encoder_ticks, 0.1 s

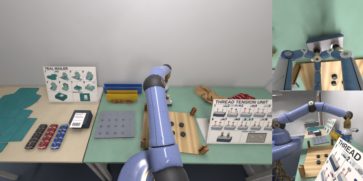R joints 9 64 -38 61 37 66 105, 598 -273 82, -1 0 -100, -87 -50 1, 18, tips 0 -18 132, 14 8 132, -15 8 132. Torso joints 580. Base. Camera 18 126 789, 69 -22 -69, -31 -95 0
2150,2780,1617,2743,2468,2798,3247,18,0,-18,132,14,8,132,-15,8,132,580,0,0,2048

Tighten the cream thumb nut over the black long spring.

2151,2780,1617,2740,2467,2800,3246,22,0,-21,131,16,9,131,-17,10,132,580,0,0,2048
